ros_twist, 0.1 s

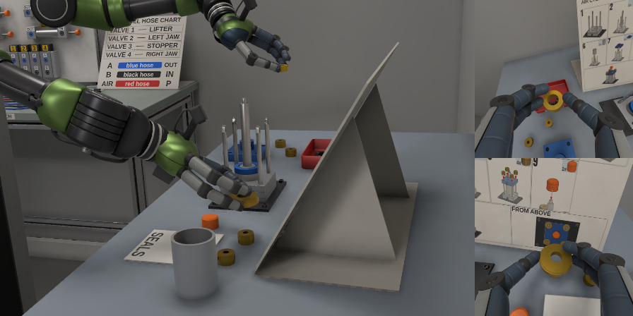R 581 -193 78, 87 0 -50, 10 -98 17, 36, tips 0 -27 145, 12 20 145, -12 31 147. L 551 220 217, 82 -7 -57, -23 -95 -21, 22, tips 0 21 145, 12 -15 146, -12 -21 147. Base. Camera 836 -1016 387, -29 92 -28, 96 28 -5

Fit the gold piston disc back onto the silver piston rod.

right_twist: {linear: {x: -0.097, y: 0.164, z: 0.147}, angular: {x: 0.00, y: 0.01, z: 0.04}}
right_gripper: {position: 0.021}
right_thumb: {thumb_x: 0.000, thumb_y: 0.000, thumb_z: 0.000}
right_index: {index_x: 0.000, index_y: 0.000, index_z: 0.000}
right_middle: {middle_x: 0.000, middle_y: 0.000, middle_z: 0.000}
left_twist: {linear: {x: 0.000, y: 0.000, z: 0.000}, angular: {x: 0.00, y: 0.00, z: 0.00}}
left_gripper: {position: 0.007}
left_thumb: {thumb_x: 0.000, thumb_y: 0.000, thumb_z: 0.000}
left_index: {index_x: 0.000, index_y: 0.000, index_z: 0.000}
left_middle: {middle_x: 0.000, middle_y: 0.000, middle_z: 0.000}
cmd_vel: {linear: {x: 0.000, y: 0.000}, angular: {z: 0.00}}
